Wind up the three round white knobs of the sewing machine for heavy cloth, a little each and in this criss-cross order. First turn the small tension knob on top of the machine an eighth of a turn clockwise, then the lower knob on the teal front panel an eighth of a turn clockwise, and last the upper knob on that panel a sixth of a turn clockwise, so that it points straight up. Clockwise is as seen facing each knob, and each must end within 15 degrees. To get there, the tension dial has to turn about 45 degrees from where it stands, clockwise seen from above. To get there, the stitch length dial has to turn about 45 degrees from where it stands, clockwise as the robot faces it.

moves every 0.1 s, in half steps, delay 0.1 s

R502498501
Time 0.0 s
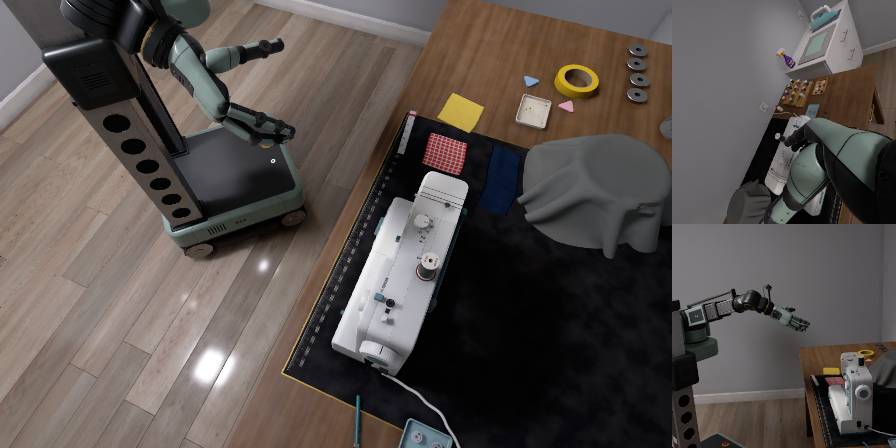C562 R479599355592530526511544411096t515488623i521606624m504606625r487607622e421581390

Rm500498500
Ri498500500m500481499r500489501
Ri496500500m500456485r500458494
Ri495500500m502444462r502436467
Rm502457456r503447447
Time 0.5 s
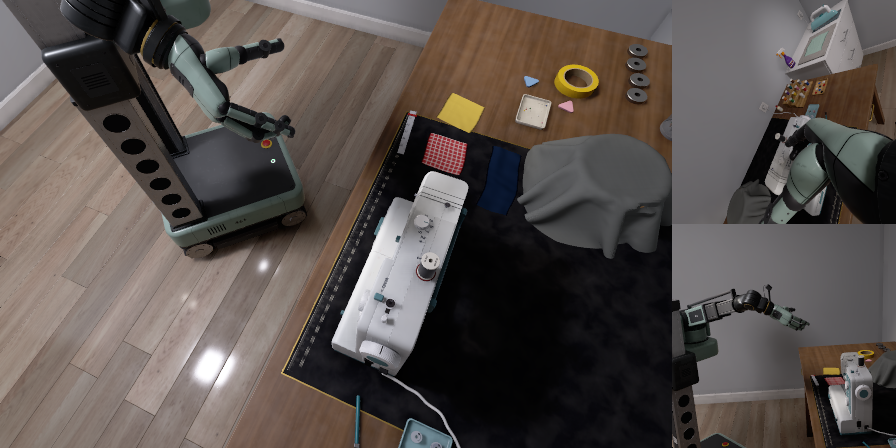C562 R479599355592530526511544411087t515488623i518605624m504574618r487579621e421581390

Ri498500500m502481467r502476456
Rr501496477
Rm500499493r500499493
Ri499500500m500500496r500500495
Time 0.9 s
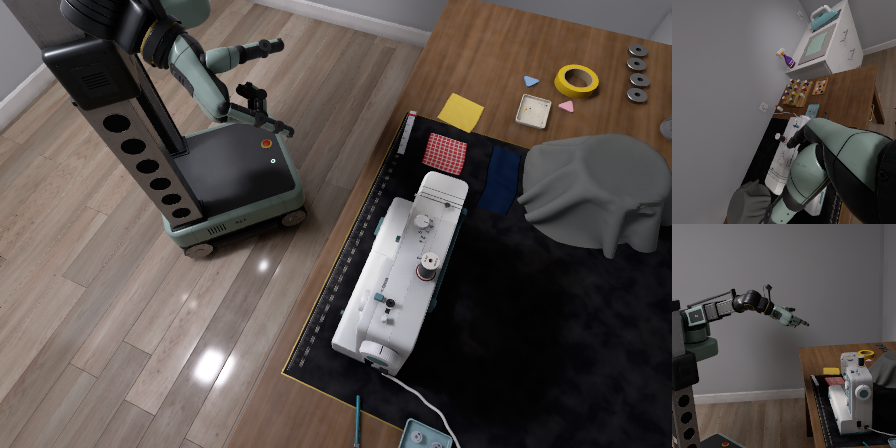C562 R479599355592530526511544411072t515488623i516605624m506544578r490540571e421581390

R514502496497500503500t500503501i499496501
R531508485492498508500t500507501i500493501
R559518472486496518500t500510501i500490501
R582528459480494526500t500511500i500490500
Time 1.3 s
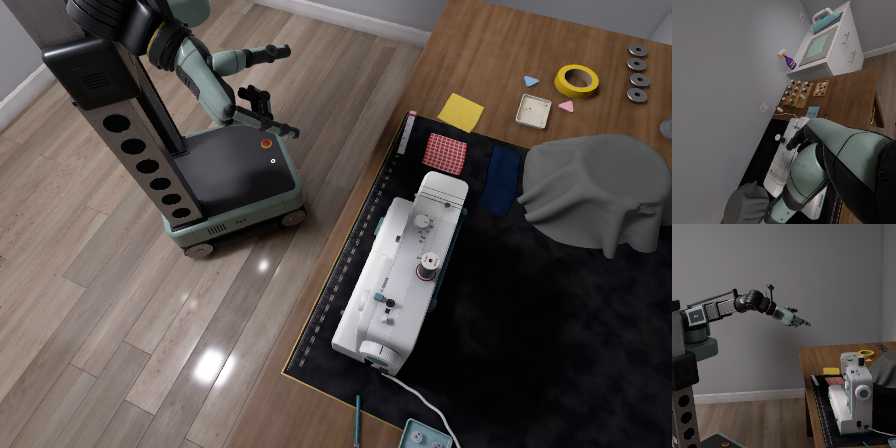C562 R482600353591534526511542410064t515492624i515599625m506544575r490540566e423581390

R596536451475492532500t500510500i500490500
R600542450474492534500t500511500i500490500
R597546455472492535500t500507500i500494500
R591550461472492535500t500506500i500494500
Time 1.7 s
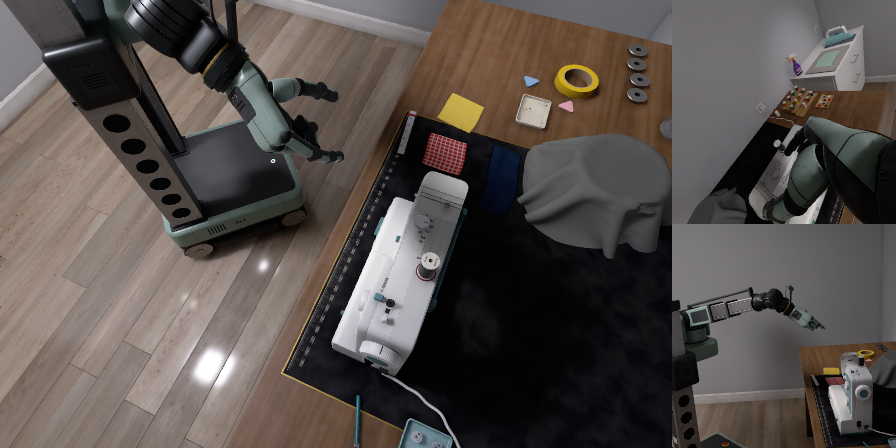C562 R498608344581554524509530405045t515505624i515587625m506544575r490540566e440581382

R584552467472492535500t500501500i500498500
R577554471472492535500t500510500i500489500m500500498r500500498
R570558477472492535500t500501500i500499500m500500499r500500499
R566560482470492535500t500504500i500496500
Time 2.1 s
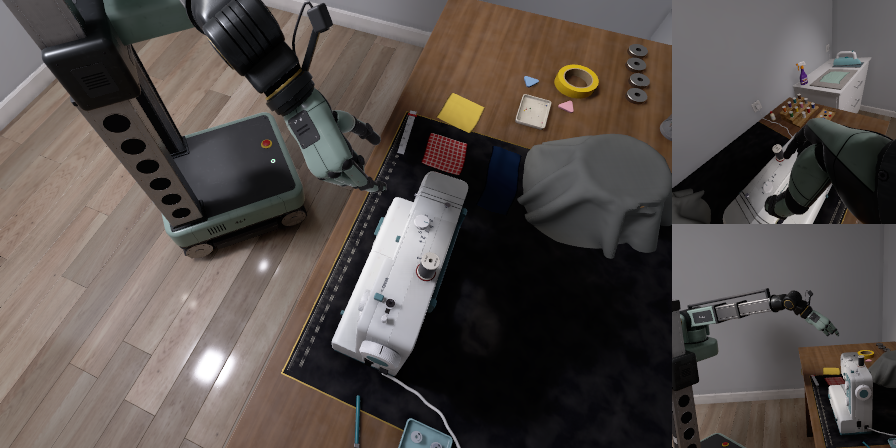C562 R513619337566573517509515402035t515512624i515579625m506544574r490540565e459584377

R557562489472492535500t500498500i500504500m500500501r500500501
R548562493474492532500
R536556496480496524500
R527552501487498514500
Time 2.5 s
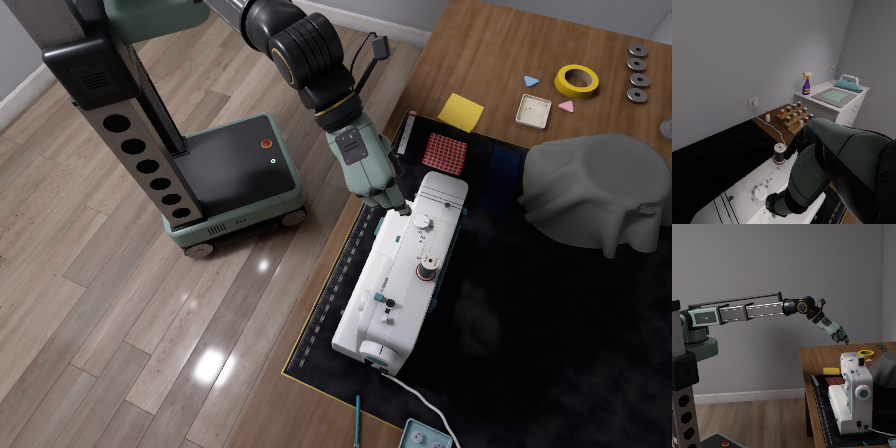C562 R522631334549587507513500401036t515512624i515582625m506544574r490540566e475591378

R517536502
R509520502
R502504501
hold
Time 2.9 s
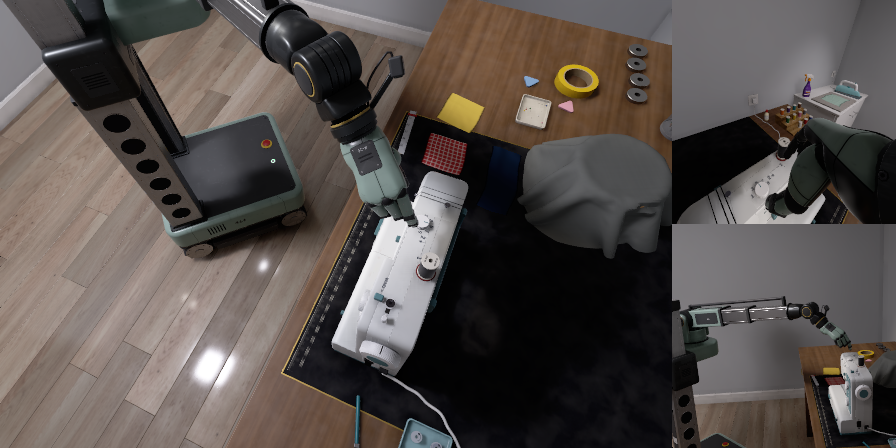C562 R524637334545589503513497401037t515511624i515582625m506544574r490540566e480597379

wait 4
R501496504
hold
hold
hold
R515514502t500501500i500499500
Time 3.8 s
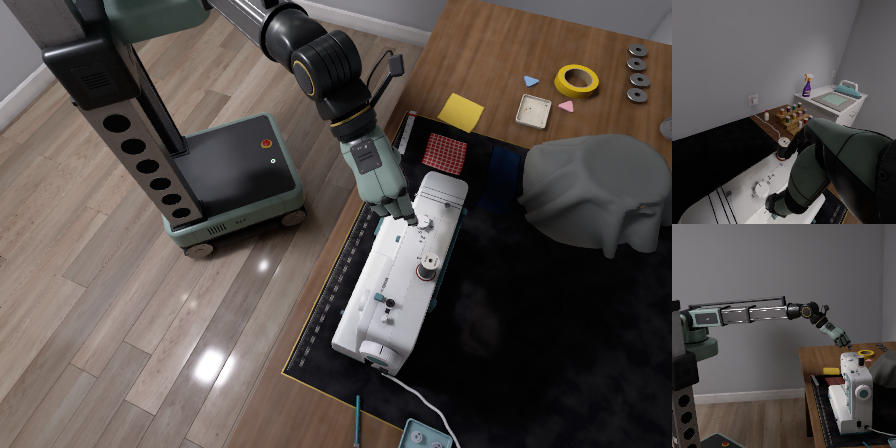C562 R524637334545589503513497401037t515511624i515582625m506544574r490540566e480597379

R528530503t500505500i500496500
R535544505t500506500i500495500
R533548506i500495500
R526548505t500504500i500495500
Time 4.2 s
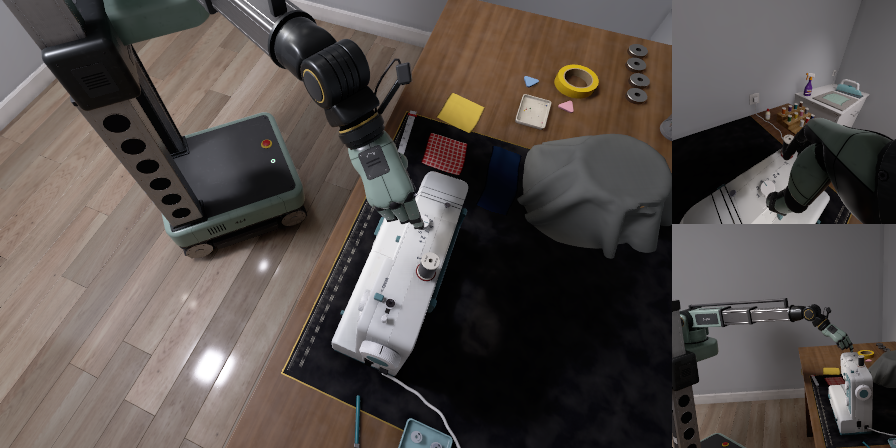C562 R528641334545589503513497401032t515515624i515579625m506544574r490540566e483601379

R519542503t500503500i500495500
R511534503t500503500i500495500
R507526502t500504500i500495500
R502516501t500504500i500495500
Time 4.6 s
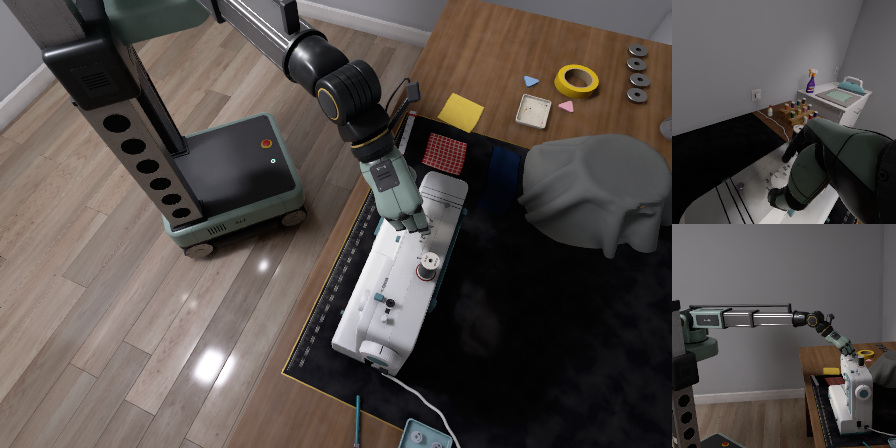C562 R532650335545589504513497401025t515519624i515573625m506544574r490540566e486608379

R501510502t500504500i500495500
R501506502t500504500i500495500
R501504502t500504500i500495500
Rt500504500i500495500
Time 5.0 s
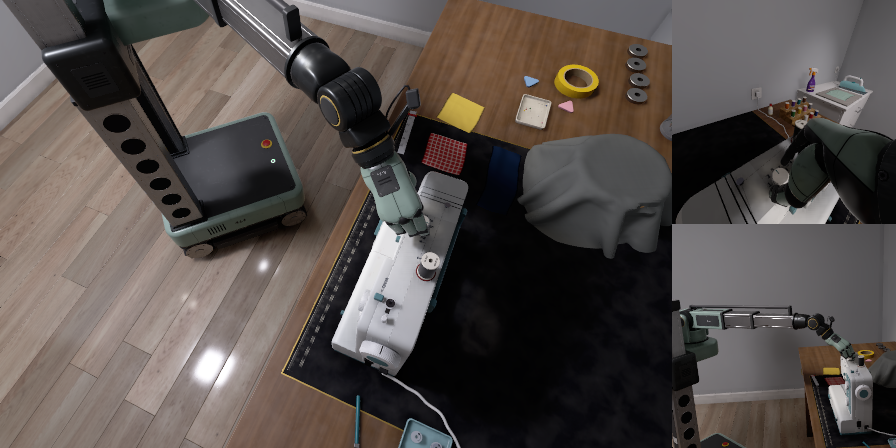C562 R532652335545589503513497401018t516523624i515568625m506544574r490540566e487610380

R501500502t500505500i500495500
Rt499505500i499500500
Rt499505500
Rt499503499i500494499
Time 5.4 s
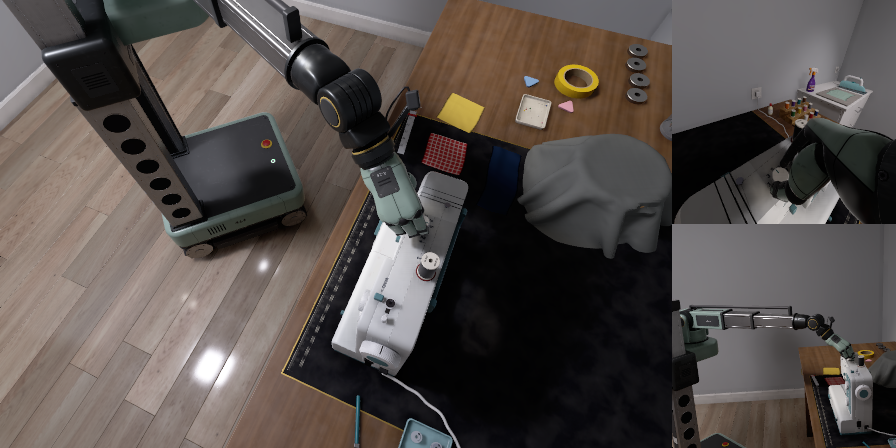C562 R532653335545589503513497401012t516528625i515566626m506544574r490540566e487611379

Rt500506498i502489497m500500498r500500498
Rt500510497i502485496m500500497r500500497
Rm500500497
R501498504500510500500m500500497r500500497
R502500506500520500500m500500497r500500497
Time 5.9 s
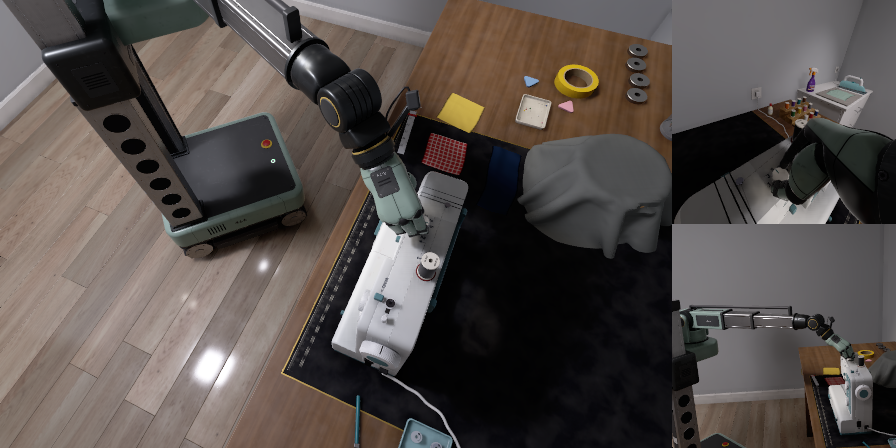C562 R532653334545589503513497401010t516529624i515563625m506544572r490540563e487610379

R502500508500534500500m500500497
R502500508500540500500t500506498i501493498m500500497r500501497
R502500508501546502500
R502500508501548502500
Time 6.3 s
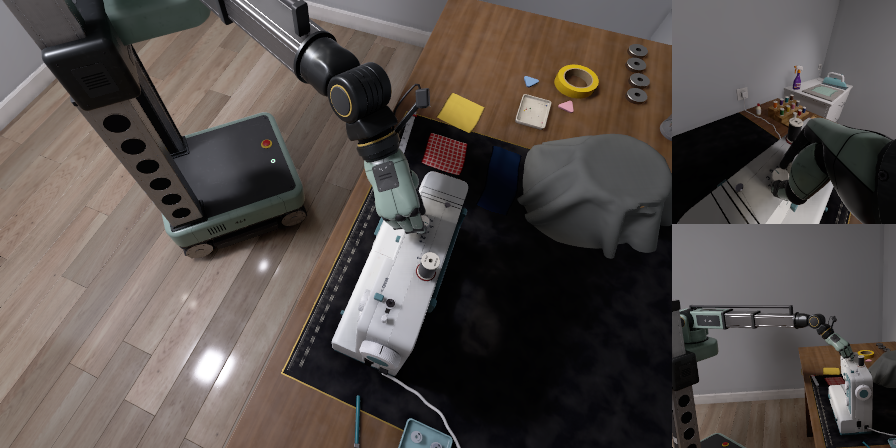C562 R532653335545589496496497400010t515529624i515563625m506544568r490541560e491610384

R504500507500548500500
R502500508500548500500
R504500507500546500500
R504500507501546502500
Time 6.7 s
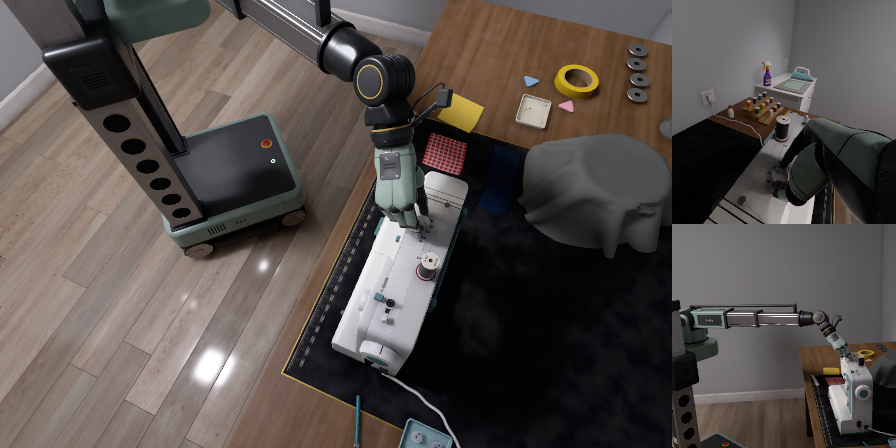C562 R532653335542589483468498405011t515528624i515564625m506544567r490541559e499610389

R504500507500546500500
R504498507500544500500
R504498505500532500500
hold
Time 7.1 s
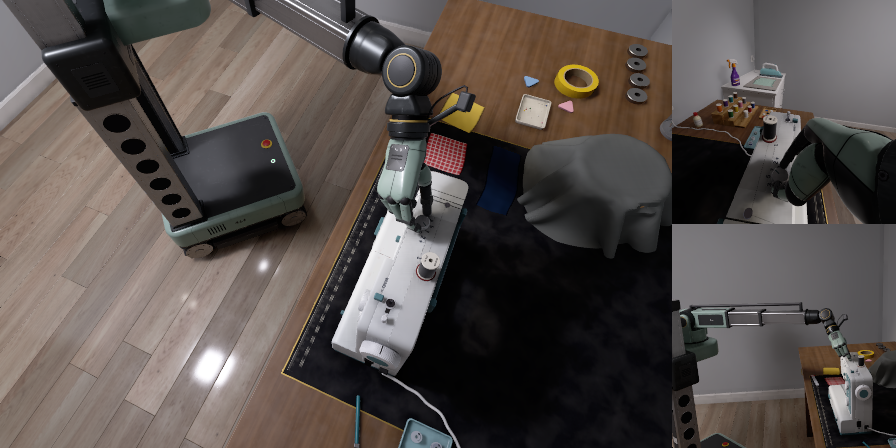C562 R532653335536589472442498418011t515528624i515564625m506544567r490541559e509610391

hold
hold
Rt501505499i501494498
R502496501t500502500i500498500
R502492501t500499500i500501500
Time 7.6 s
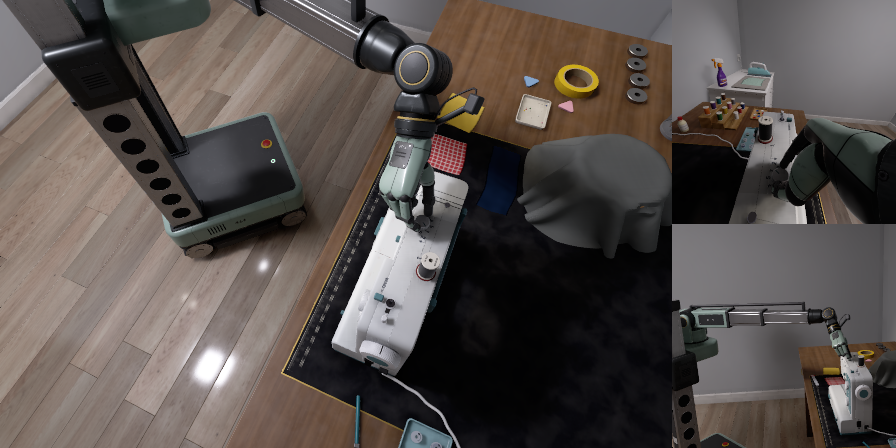C562 R532653335534589470437498423011t515528624i516564625m506544567r490541559e512610391

R501486502
R490476503498498499500t500498500i500501500
R474468503496496493500t500497500i500503500m500500501r500500501
R444470501492492488500t500494500i500507500m500499503r500499504
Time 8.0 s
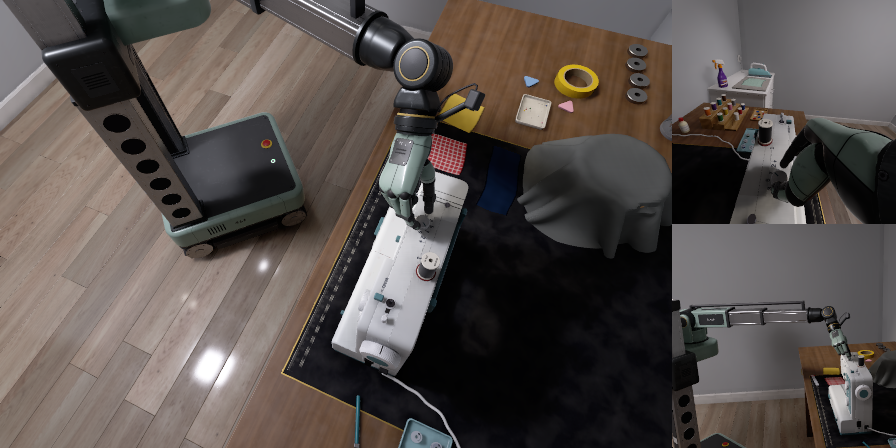C562 R531650335534589469437497422013t515527624i515565626m506544567r490541559e511609391

R418482496490488480500t500491501i499510500m500499505r500499505
R399506488488486478500t500489501i499511500m500500505r500499505
R395528479488486478500t500488500i499511500m500500502
R401546471488488480500t500488500i500511500m500500502r500500502
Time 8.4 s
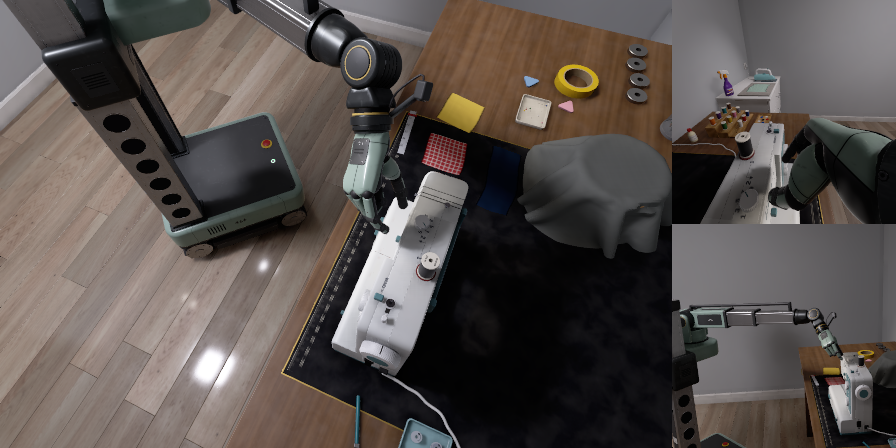C562 R517648333546582467443500418028t515517625i515576626m506544572r490540564e493608393

R409560465489488482500t500490500i500510500
R418570458491490482500t500494500r500500501
R427578454491490484500
R440582448491490482500
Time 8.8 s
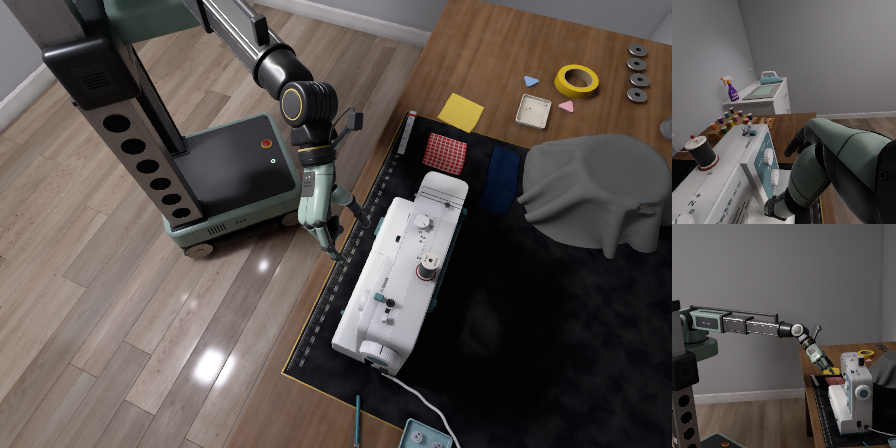C562 R501659326558574466449501414044t515506625i515587626m506543574r490540566e471621390

R452586447489488482500
R468588444489488482500
R484584448489488482500
R500570456489490482500
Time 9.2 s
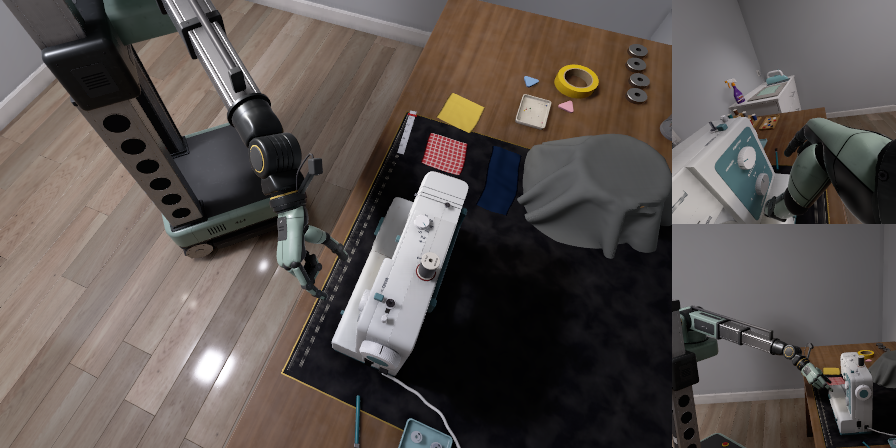C562 R494675316568565467456501410045t515506625i515587626m506543574r490540566e458638382

R510550470492492486500
R512526484495494491500
hold
hold
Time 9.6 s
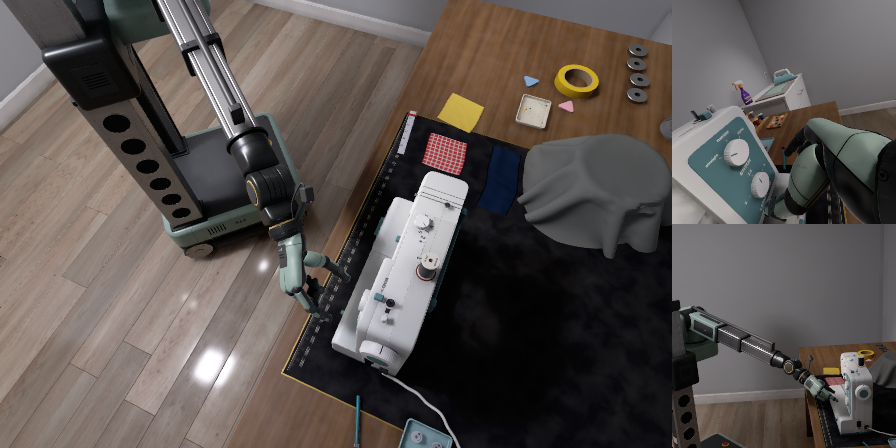C562 R495683311575558468461500408045t515506625i515587626m506543574r490540566e455651375

R501498502
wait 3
R503498503
hold
hold
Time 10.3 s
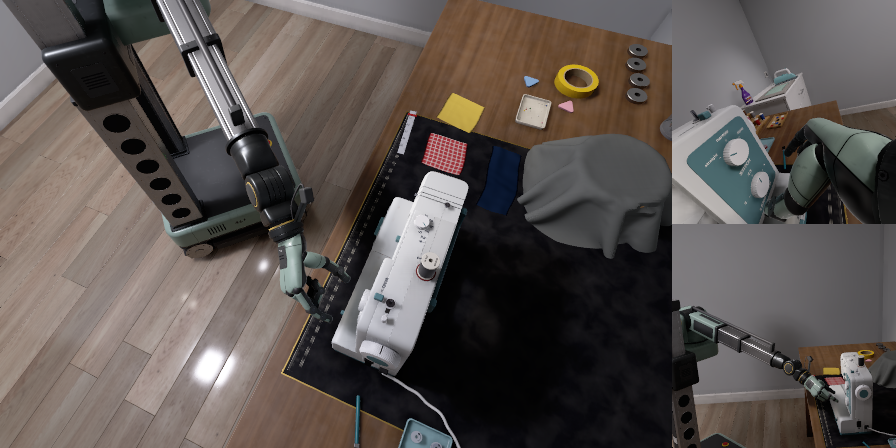C562 R495683311575558468461500408045t515506625i515587626m506543574r490540566e455651375

hold
R514510498t500502500
R525522493t500505500i500496500
R536532488
R539530485t500504500
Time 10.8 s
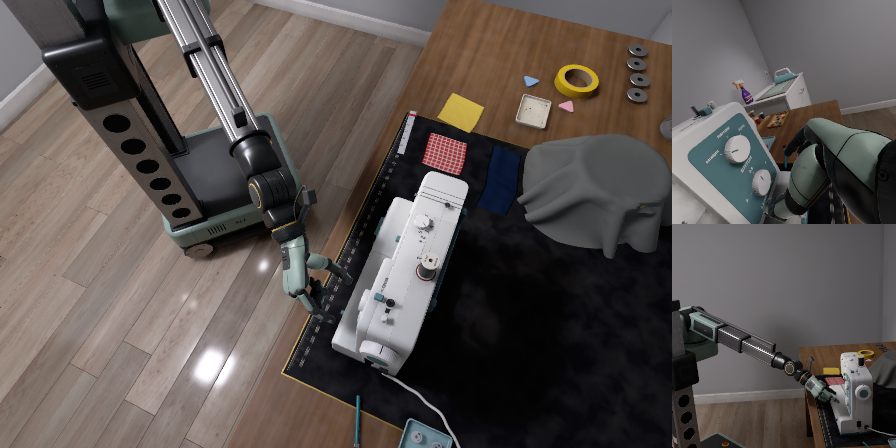C562 R497685310575558468461500408043t515508624i515587626m506543574r490540566e457653374

R538522488t500503500i500496500
R532514489t500503500i500496500
R525506491t500503500i500496500
R519502495t500503500i500495500
